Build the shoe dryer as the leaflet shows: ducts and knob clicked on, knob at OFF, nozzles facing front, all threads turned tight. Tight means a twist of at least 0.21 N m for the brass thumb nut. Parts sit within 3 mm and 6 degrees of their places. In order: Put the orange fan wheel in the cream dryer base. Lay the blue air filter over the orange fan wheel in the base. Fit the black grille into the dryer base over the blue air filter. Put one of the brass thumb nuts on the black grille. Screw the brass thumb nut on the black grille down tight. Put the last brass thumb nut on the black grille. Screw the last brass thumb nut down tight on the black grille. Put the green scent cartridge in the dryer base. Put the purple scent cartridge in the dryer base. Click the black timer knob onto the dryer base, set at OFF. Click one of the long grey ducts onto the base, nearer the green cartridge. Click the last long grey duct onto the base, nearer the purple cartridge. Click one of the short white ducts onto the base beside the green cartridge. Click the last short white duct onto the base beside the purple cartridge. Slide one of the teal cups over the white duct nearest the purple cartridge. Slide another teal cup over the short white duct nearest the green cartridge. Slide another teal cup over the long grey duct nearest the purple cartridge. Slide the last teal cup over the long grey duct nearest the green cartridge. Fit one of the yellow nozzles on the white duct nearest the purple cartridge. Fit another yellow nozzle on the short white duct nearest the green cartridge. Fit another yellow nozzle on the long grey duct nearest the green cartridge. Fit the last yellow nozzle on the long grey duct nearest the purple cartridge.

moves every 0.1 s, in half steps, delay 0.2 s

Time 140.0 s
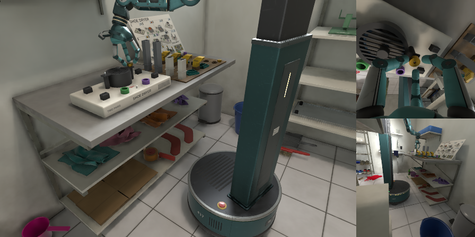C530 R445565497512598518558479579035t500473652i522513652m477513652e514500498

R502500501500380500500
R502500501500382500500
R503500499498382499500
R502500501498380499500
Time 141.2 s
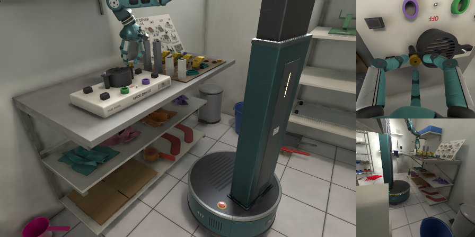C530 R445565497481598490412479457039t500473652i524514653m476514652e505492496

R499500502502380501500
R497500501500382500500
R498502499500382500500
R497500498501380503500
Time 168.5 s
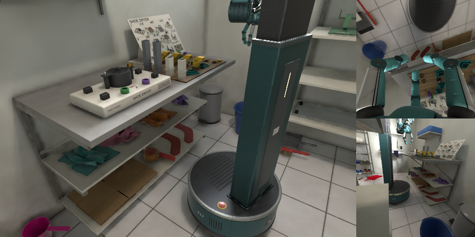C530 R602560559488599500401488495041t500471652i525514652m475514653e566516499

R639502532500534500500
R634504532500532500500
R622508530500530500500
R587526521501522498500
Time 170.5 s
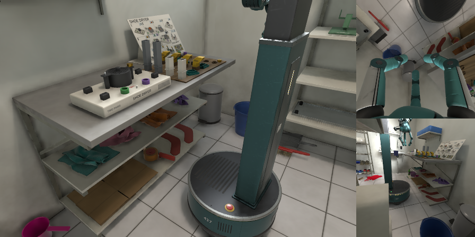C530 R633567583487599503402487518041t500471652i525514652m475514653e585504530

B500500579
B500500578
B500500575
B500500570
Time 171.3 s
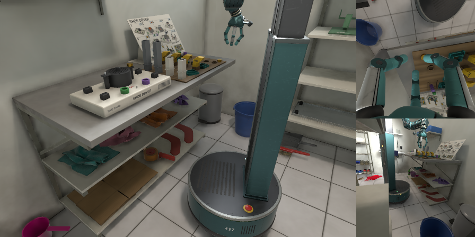C530 R581568597488599496405487472041t500471652i525514652m475514653e563504529

B500500523
R502500499 B500500511
hold
hold
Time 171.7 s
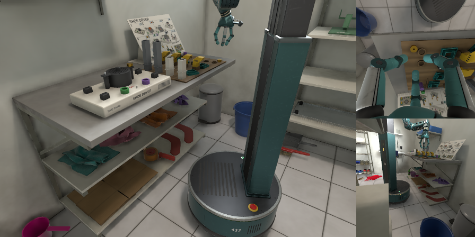C530 R569567597488599495408487462041t500471652i525514652m475514653e558504527

R499490504 B500500500
R498484507
R498498507499498498500
R501516502
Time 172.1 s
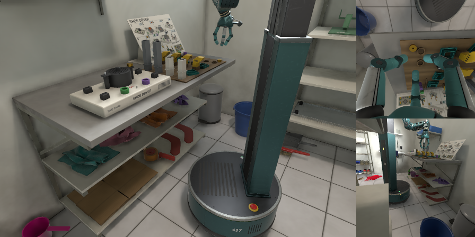C530 R568567597488599495409487461041t500471652i525514652m475514653e558504527

R500516500500500500500
hold
hold
hold
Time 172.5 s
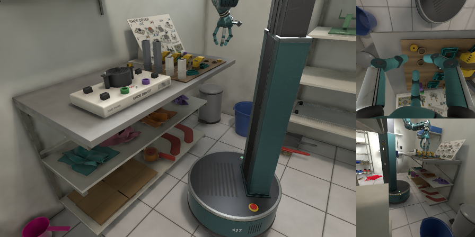C530 R567568598489599495409488460041t500471652i525514652m475514653e558503528

R500504500
R500516500e500518500
R500532500e499536498
R500546500e499546498
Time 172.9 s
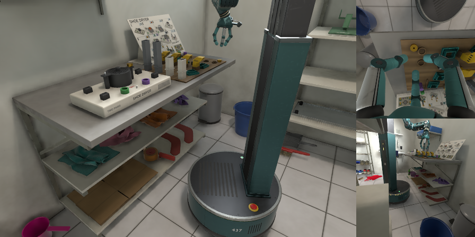C530 R567569598489599495409488461041t500471652i525514652m475514653e558504528

R500554500e500544500
R500550500e500542500
R500542500e500542500
R500536500e499542498
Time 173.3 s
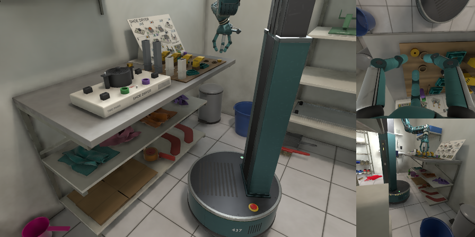C530 R567578598489599495409488461041t500471652i525514652m475514653e558512528

R500524500e499538498
hold
hold
hold
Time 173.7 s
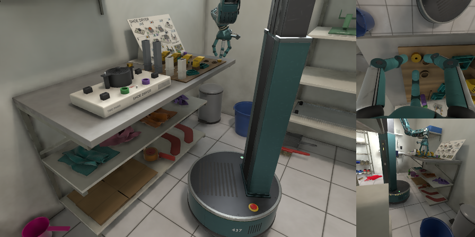C530 R567586598489599495409488461041t500471652i525514652m475514653e558521528

hold
hold
R497516497
R495532495
R495536495
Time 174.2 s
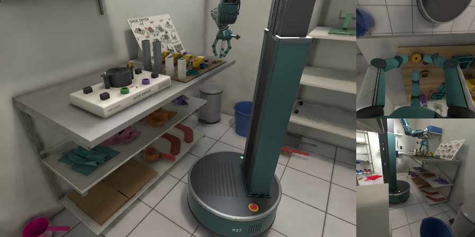C530 R567586598489599495409488461041t500471652i525514652m475514653e558521528

R498528499
R500516500
hold
hold
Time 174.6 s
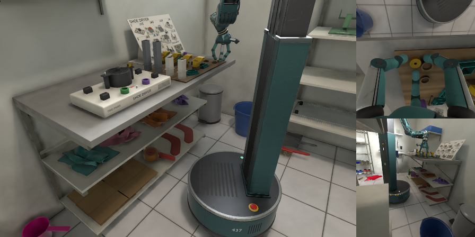C530 R567592597489599495409487461041t500471652i525514652m475514653e557521528

Rt500501501i498499500m503498500
Rt500507501i493496500m508495500
Rt500511500i490494500m510494500
Rt500502499i497498499m503498499
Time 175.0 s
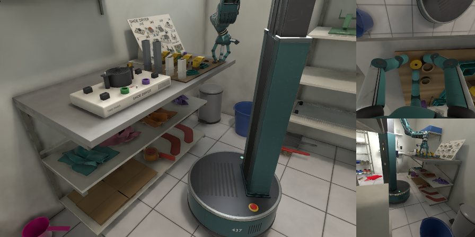C530 R567593597489599495409488461038t500473652i524514652m477513653e557521528

Rt500507497i491495496m510494495
Rt500511495i485491492m516491491
R500500500t500515494i481489490m519489490
hold
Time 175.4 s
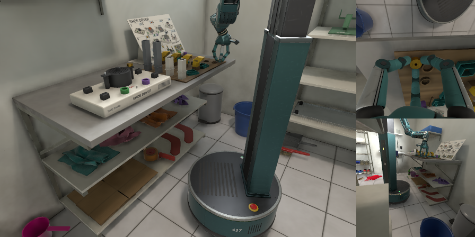C530 R567593597489599495409488461023t500480651i518510652m484509652e557521528

hold
R500476500
R499450498
R495426495500498500500
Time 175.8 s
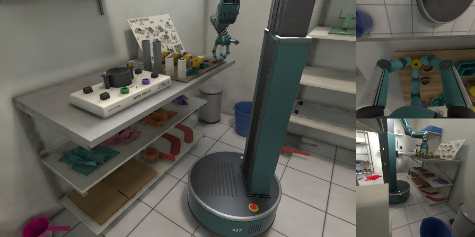C530 R567593597489599495409488461021t500481651i517510652m485509652e557521528

R483416484500492500500
R453422459500478500500
R426438433500464500500
R407460418498456501500
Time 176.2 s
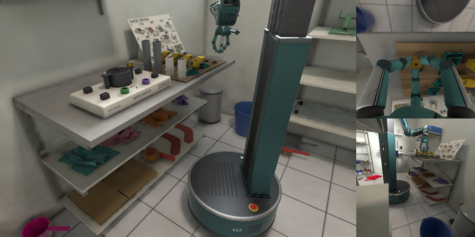C530 R564576595489599495411488457021t500481651i517510652m485509652e557523525

R399478412498452501500
R398488408498450501500
R398490408498450501500m516492491
R398490410498452501500
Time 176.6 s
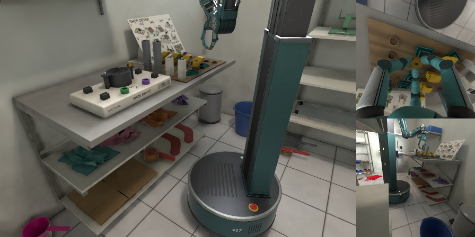C530 R544569577492599492429489431020t500482651i518511652m486508651e552529511

R398490408498452501500m516492491
R398490408498450501500m516493491
R398490408498450501500m516493491
R396490408499452502500m516493491
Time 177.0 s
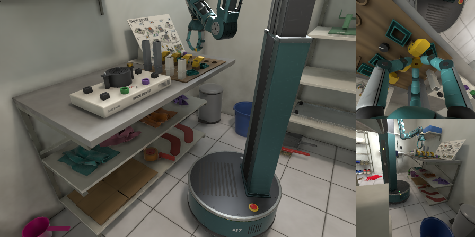C530 R523566558496599490458489410020t500482651i518511652m486508651e550532497

R396490408499452502500m516493491
R396490410498450501500m516493491
R396490410496450501500i480489489m516493492
R396490408496452501500m516494492
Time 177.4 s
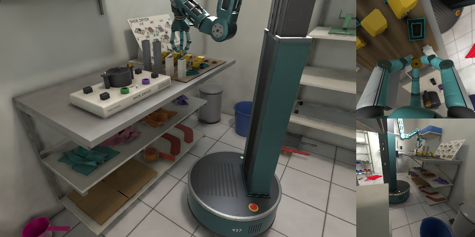C530 R501564538500599489492489401020t500482651i518511652m486508651e548533491

R395490406499452502500m516494491
R396488408499450502500m517494491
R398488408498450501500m517494491
R398488408498452501500m516494492
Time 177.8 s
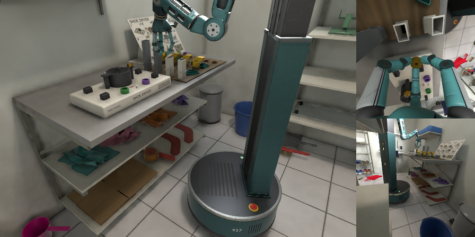C530 R480562519504599489528489405020t500482651i518511652m486508651e540532490

R395488406499452502500m516495492
R395488406499452502500t501512494m517495491
R395488406499450502500t501512494m517495491
R395488406498450501500t501512494i480488488m517495491
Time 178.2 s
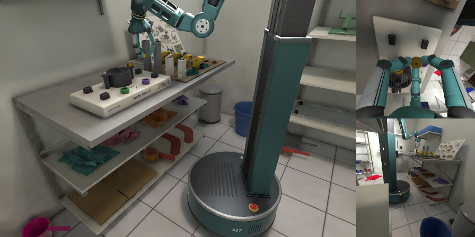C530 R458559500508599491559488420020t500482651i518511652m486508651e526528486

R396488408498452501500t501512495m517495492
R398490410499454502500t501512495m517496492
R406496416499456502500t501512495m517496492
R434516439499468502500t501512494m517496492
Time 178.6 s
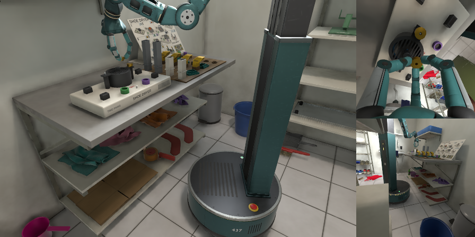C530 R437556480512599494583487446020t500482651i518511652m486508651e509519480

R463534464499482502500t501512494m517496492
R486530485499492502500t501512494m517496492
Rt501511494m517496492
Rt501511494m517496492
